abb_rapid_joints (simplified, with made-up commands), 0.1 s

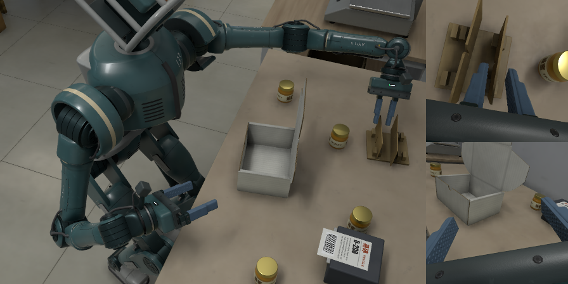R joints -2 22 25 133 -78 78 -65, 361 -182 150, 41 91 -7, 84 -34 42, 110. L joints 81 45 -61 41 -79 91 -72, 613 387 85, 20 -51 -84, -93 -38 1, 24. Torso joints 246. Base. Camera 743 -697 1001, -39 57 -72, 82 57 1
T_ROB_R: MoveAbsJ [-1.9,22.5,24.8,133.3,-77.7,77.9,-65.0], v10, fine, tool0;
T_ROB_R: g_MoveTo 110.0;
T_ROB_L: MoveAbsJ [81.2,45.2,-61.4,41.2,-79.0,90.6,-72.1], v10, fine, tool0;
T_ROB_L: g_MoveTo 24.4;
Set_torso [246.1];
Set_base [0.0,0.0,0.0];

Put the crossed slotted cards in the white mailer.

T_ROB_L: MoveAbsJ [79.3,45.3,-61.3,41.8,-78.9,88.6,-72.0], v100, fine, tool0;
Set_base [-0.1,-0.2,0.0];
